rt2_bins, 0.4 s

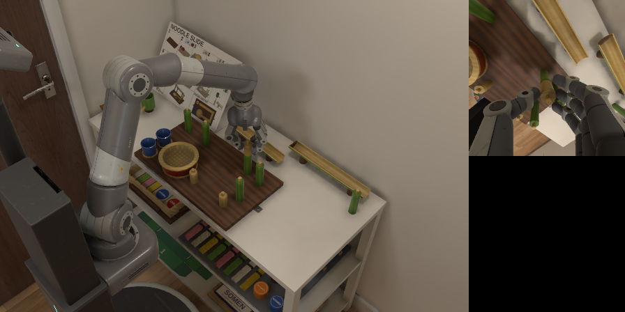R 614 -1 168, 6 -6 -100, 71 -70 9, 28, tips 0 -25 176, 30 19 177, 0 26 178, -30 22 177. Base. Camera -287 -853 1371, 49 50 -71, 71 -70 0

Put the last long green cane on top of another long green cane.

0 128 127 160 128 128 128 182 128 123 128 128 136 129 128 132 128 128 135 129 128 128 128
